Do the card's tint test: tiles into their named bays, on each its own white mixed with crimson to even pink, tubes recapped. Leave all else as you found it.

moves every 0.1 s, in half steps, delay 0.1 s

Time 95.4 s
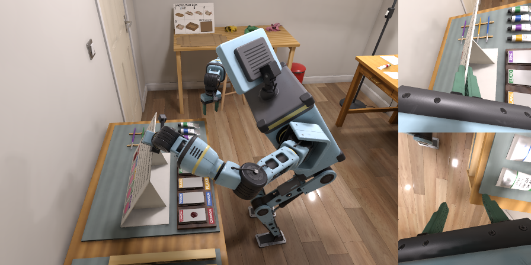C538 R514726579500600500411500454068e546671649 L448678458459563566587550506003e539669396

L499502499500500500540
L499502499500500500540
L499502499500500500540
hold
hold
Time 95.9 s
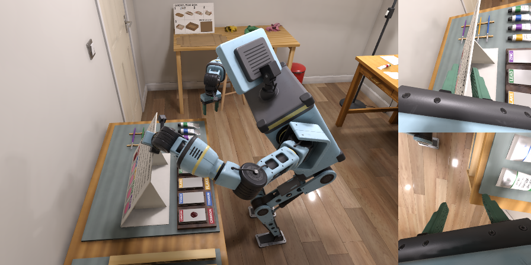C538 R514726579500600500411500454068e546671649 L448678457459563566587550506033e539669396

hold
hold
L506492492
L511482483
L518470470
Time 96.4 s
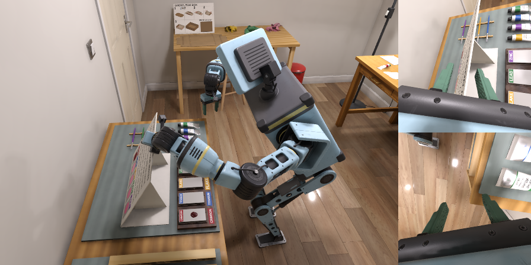C538 R514726579500600500411500454068e546671649 L448677456459563566587550506044e540669395

L524462462
L525458458
L528462460499500499500
L541470476493500496500
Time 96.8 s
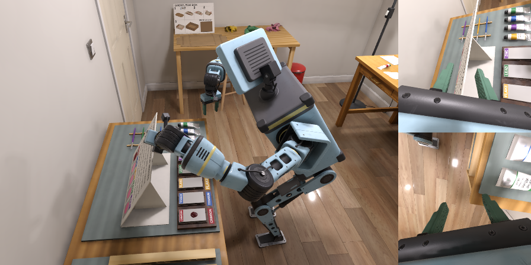C538 R514726579500600500411500454068e546671649 L453670449459563566586550506044e543667392

L559478497484500490500
L582490520475500483500
L600502538467500479500e525458494
L609506547463500477500
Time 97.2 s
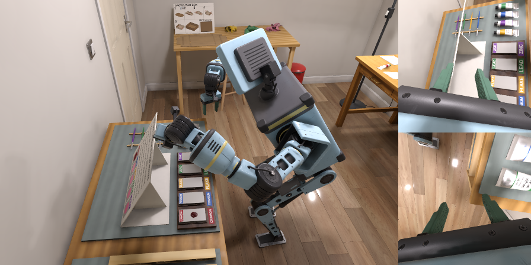C538 R514726579500600500411500454068e546671649 L466666448464573558590544501044e549662389

L607506548463500477500
L609506550463502475500e489470523
L609506547463502475500
L600512544466500477500
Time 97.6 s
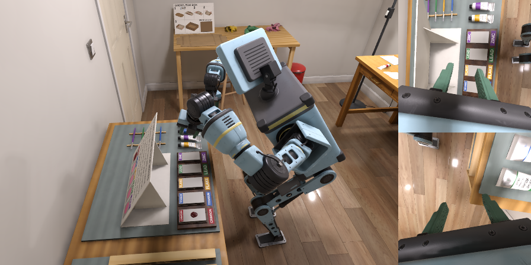C538 R514726579500600500411500454068e546671649 L489667458478591535596527491044e551654391

L585524537473500482500
L554554523483502489500
L523578511493502493500e499518490
L506576503
